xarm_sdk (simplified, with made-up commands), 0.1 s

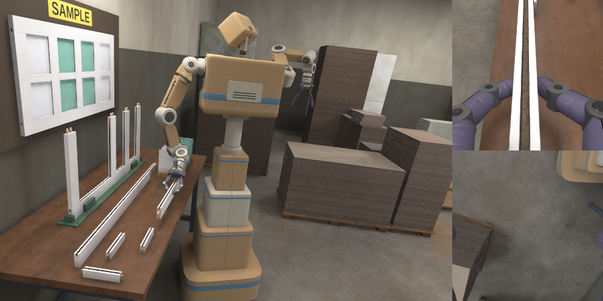R 170 -497 1227, 0 0 -100, 0 100 0, 126, tips 0 -74 146, 0 74 147. L -284 362 804, -82 26 -51, 30 95 0, 11, tips 0 13 145, 0 -14 146. Base. Camera -1580 448 1453, 92 -24 -30, -22 -97 11
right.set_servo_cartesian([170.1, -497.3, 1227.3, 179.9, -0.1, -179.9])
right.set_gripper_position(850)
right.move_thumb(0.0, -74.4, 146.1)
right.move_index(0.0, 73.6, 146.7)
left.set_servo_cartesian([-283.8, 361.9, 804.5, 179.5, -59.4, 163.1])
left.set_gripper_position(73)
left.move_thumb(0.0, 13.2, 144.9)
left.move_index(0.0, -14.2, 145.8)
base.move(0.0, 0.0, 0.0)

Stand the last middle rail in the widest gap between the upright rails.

right.set_servo_cartesian([170.1, -497.4, 1227.3, 180.0, -0.1, -180.0])
left.set_servo_cartesian([-275.5, 370.1, 845.9, 180.1, -56.5, 162.5])
left.set_gripper_position(0)
left.move_thumb(0.0, -17.0, 126.7)
left.move_index(0.0, 28.9, 115.8)
base.move(0.2, -0.1, 0.0)
